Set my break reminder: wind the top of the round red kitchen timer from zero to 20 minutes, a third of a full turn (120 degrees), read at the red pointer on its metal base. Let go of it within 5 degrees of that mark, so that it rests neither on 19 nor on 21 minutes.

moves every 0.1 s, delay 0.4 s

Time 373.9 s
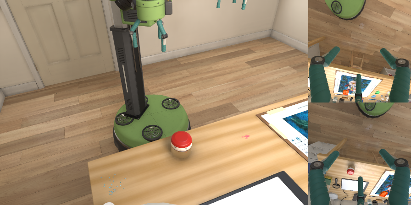C538 R495574420500600500544500590102e431505446 L579569495500600500544500590102e587535561

hold
R502502493500504500500
R505505481500509500500
R510510464500516500500
R514515450500523500500
R516519440500528500500
R516522437500530500500e537513470
R516524437499530500500
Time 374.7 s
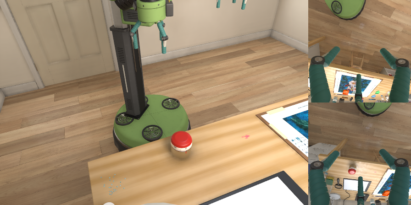C538 R496575414500600500552500585102e434506443 L579569495500600500544500590102e587535561

R516525438499530500500
R516528440499530500500
R516531442499530499500
R515534446498528499500
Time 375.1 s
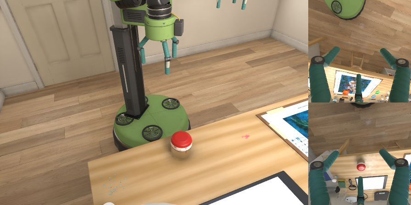C538 R502582393500600501578500563102e446510433 L579569495500600500544500590102e587535561

R513536451498527500500
R512538457498526500500
R510542464499525500500
R509544472499523499500
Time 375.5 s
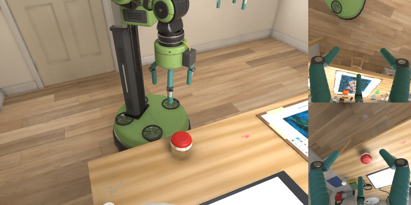C538 R507593373500600501595500531102e462519423 L579569495500600500544500590102e587535561

R506539482499518499500
R503530490498514499500
R502516496
hold
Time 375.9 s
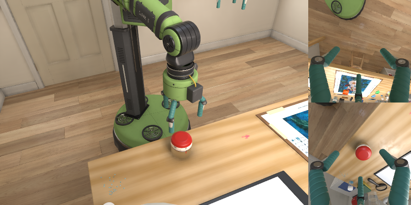C538 R511607360499600501600501501102e479532419 L579569495500600500544500590102e587535561

hold
hold
hold
R500501500 L500501500
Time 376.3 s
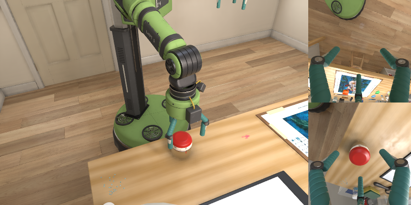C538 R511614357500600500599500489102e482538418 L579569495500600500544500590102e587535561

R500506501e503504500 L500505500e500505500
R500512501e503511500 L500512500e500512500
R500516500e502516500 L500516500e500516500
R500514499e501515500 L500514500e501513500
Le500507499
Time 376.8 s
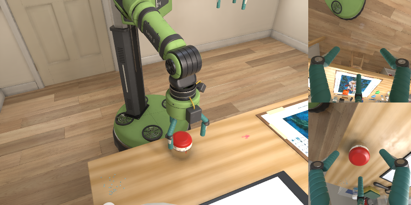C538 R512615357500600499599500489102e482538418 L579569495500600500544500590102e587535561

hold
hold
hold
hold
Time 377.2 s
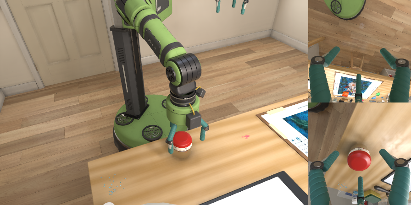C538 R512620357500600500599500489102e483543418 L579574495500600500544500590102e587540561

R500501500500500500460
R500500500500500500460
R500500500500500500460 L500500500
R500500500500500500460
R501500500500500500482
